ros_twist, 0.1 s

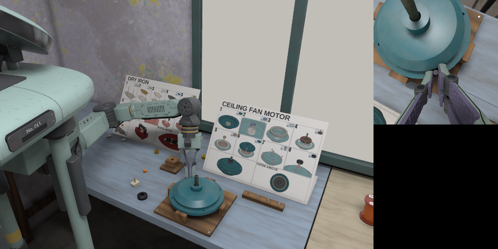R 505 -327 853, -34 -11 -94, -22 97 -4, 8. Base. Camera -411 -629 1569, 84 28 -47, 31 -95 -2

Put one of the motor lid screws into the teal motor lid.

twist: {linear: {x: -0.005, y: -0.004, z: 0.002}, angular: {x: 0.00, y: 0.00, z: 0.00}}
gripper: {position: 0.018}
cmd_vel: {linear: {x: 0.000, y: 0.000}, angular: {z: 0.00}}
